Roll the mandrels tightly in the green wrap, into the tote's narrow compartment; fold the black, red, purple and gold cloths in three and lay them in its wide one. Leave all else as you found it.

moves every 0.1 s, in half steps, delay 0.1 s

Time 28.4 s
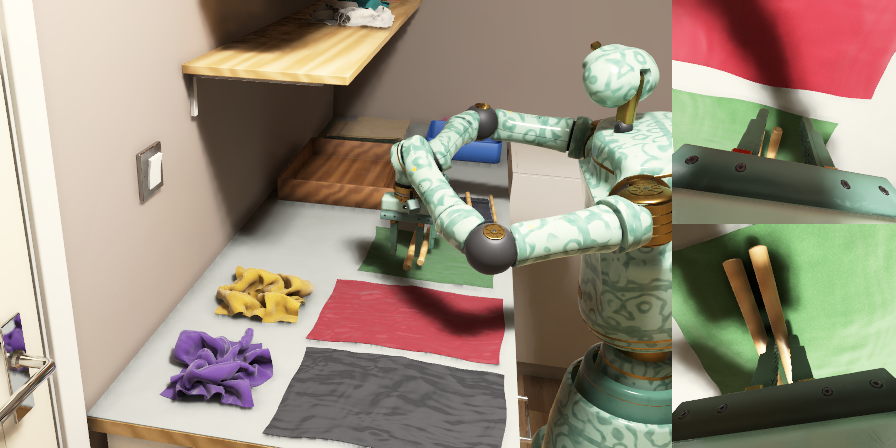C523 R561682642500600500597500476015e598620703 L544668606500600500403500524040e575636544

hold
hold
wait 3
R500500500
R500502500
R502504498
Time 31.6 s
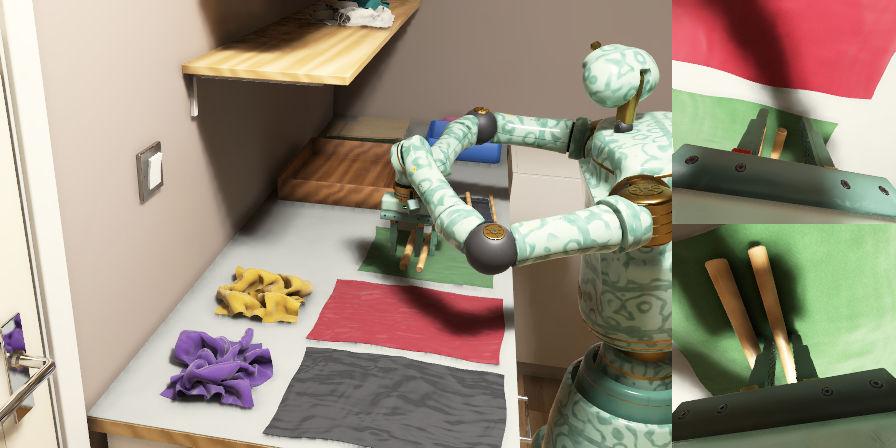C523 R561685642500600500597500476021e597622703 L544668606500600500403500524040e575636544

R502472500
R500470502
R500478502
hold
R502498500
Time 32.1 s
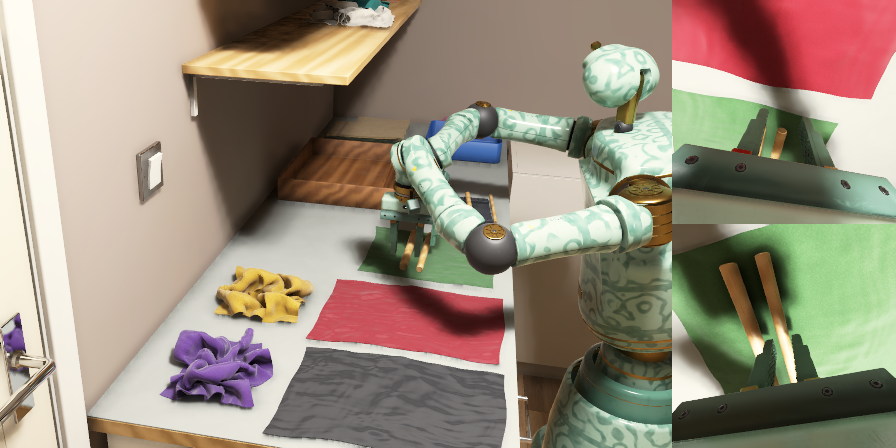C523 R561679642500600500597500476021e598619703 L544668606500600500403500524040e575636544

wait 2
R507492507
R512484516
R518476527
R522472536500500500503
R525476543
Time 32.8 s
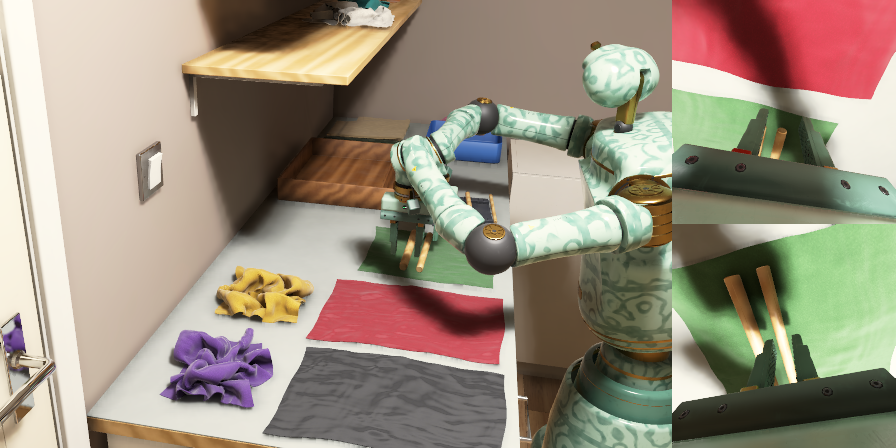C523 R563676645500600500597500476021e599616707 L544668606500600500403500524040e575636544

R529482545
R533490548
R534494554
R537498561
R542500568500498500500
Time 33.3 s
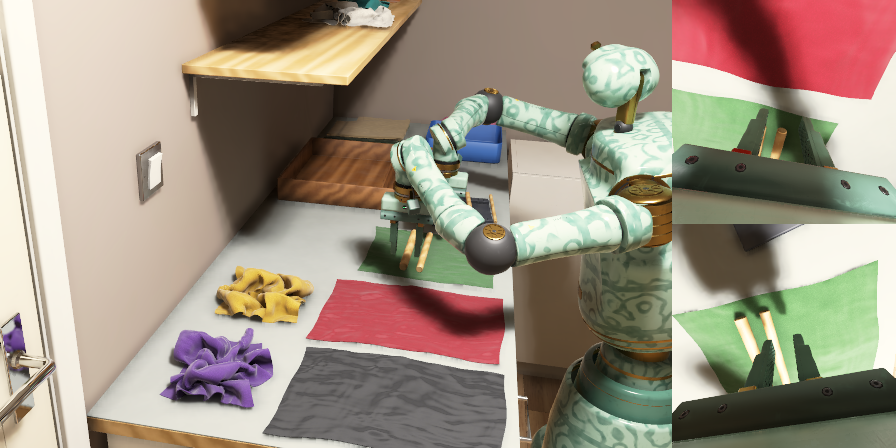C523 R571672658500600500597500476024e606613721 L544668606500600501403500524040e575636544

R545500572502496500500
R548500577
R552500581500496498500
R555500586500496498500
R556498588500496498500
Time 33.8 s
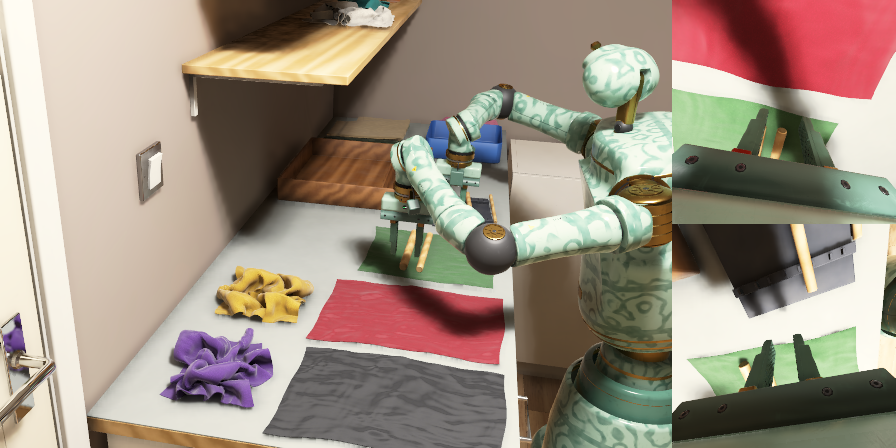C523 R583672677499600500598501479024e620614739 L544668606500600501403500524040e575636544

R554498588502496498500
R554500588502496498500
R554500588502496500500
R553500586500496500500
R551500583500496498500
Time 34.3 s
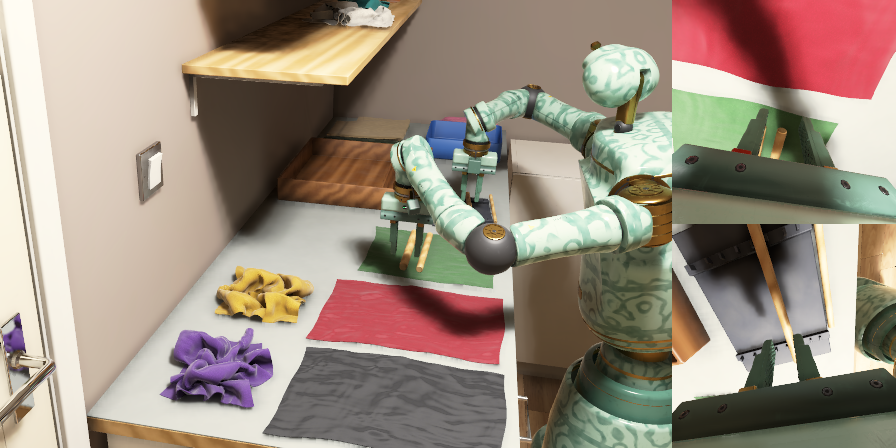C523 R598672700499600500598501482024e645618755 L544668606500600501403500524040e575636544

R548498577
R543498572502498498500
R538500565
R535500556
R530502550
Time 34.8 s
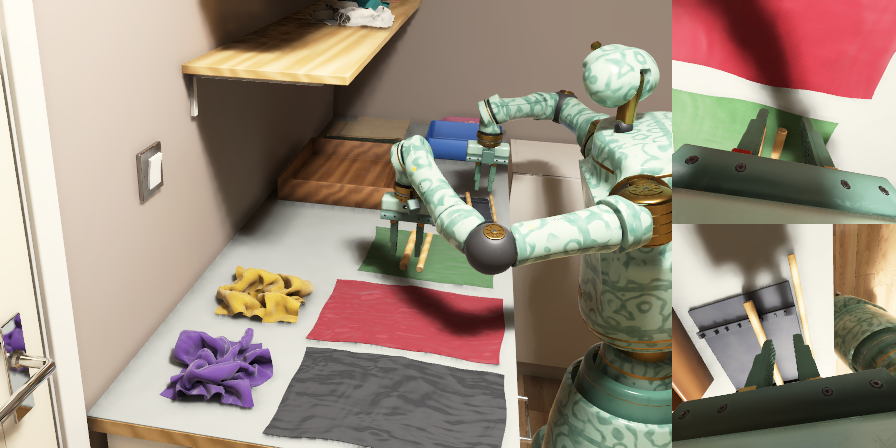C523 R610672719499600500599500485024e670622760 L544668606500600500403500524040e575636544

R527506545
R525510543
R524514540500498500500
R520516538
R519518533
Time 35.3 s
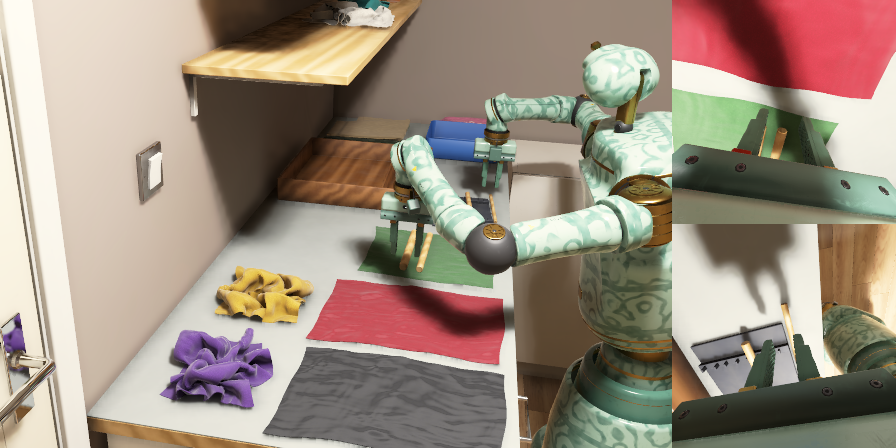C523 R617675731500600500599500486024e684625759 L544668606500600500403500524040e575636544

R516516525
R512512516
R507506509
hold
hold
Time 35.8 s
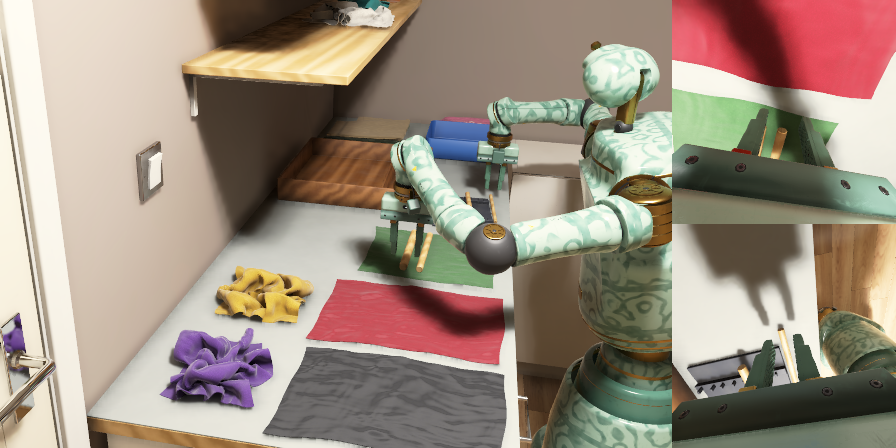C523 R621678737499600499599500486024e690626758 L544668606500600500403500524040e575636544

hold
hold
R500506500
R500512500502500498500
R498516500
R498518500
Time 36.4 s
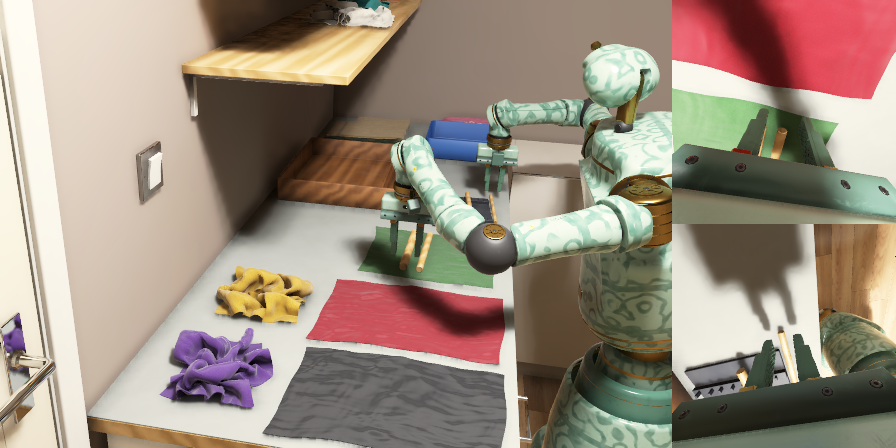C523 R620680737500600500599500486024e689626758 L544668606500600500403500524040e575636544

R500516500
R500512498
R500506500
hold
hold
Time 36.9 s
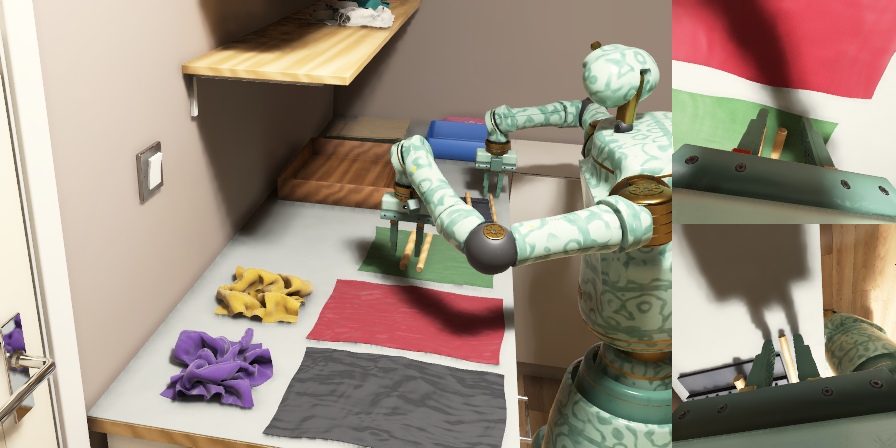C523 R620684737500600501599500486024e688626758 L544668606500600500403500524040e575636544

hold
R500500498
R500502498
R502504500
R502504500
R500504500
R500504498
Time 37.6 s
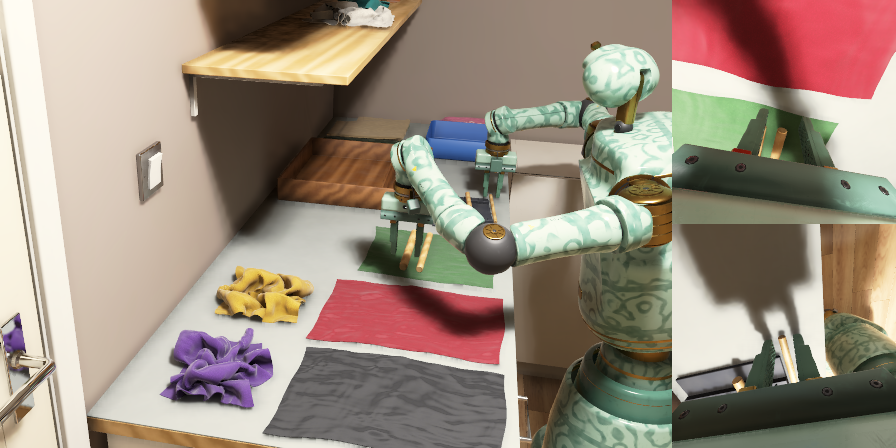C523 R620684737500600500599500486024e689626758 L544668606500600500403500524040e575636544

hold
R502502500
R502504500
R500504500
R500504498
